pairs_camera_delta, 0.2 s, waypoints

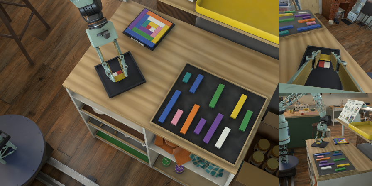R -100 -89 1685, 34 87 35, -90 41 -13, 48. Base. Camera 2293, -8 -45 -89

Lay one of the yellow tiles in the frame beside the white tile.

position x=+0 y=+3 z=+9 rotation rx=+0.1 ry=+0.0 rz=-0.1 grip=-6 | base forward=+0 left=+0 turn_left=+0.0
